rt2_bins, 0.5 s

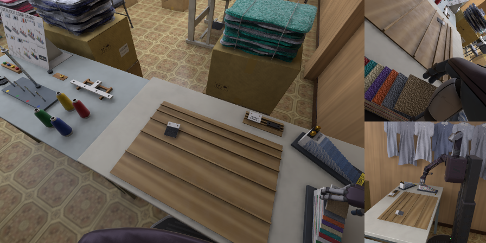R 335 -427 870, 9 -1 -100, 33 94 2, 72, tips 12 -3 104, 20 81 105, 5 82 105, -8 34 54, -18 33 49. Base. Head 15 54. Camera 120 15 1435, 56 16 -81, 26 -96 0

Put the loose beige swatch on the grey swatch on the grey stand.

0 129 128 137 126 103 124 27 128 128 128 128 128 128 128 128 128 128 128 129 128 128 128 128 128 128 128 128
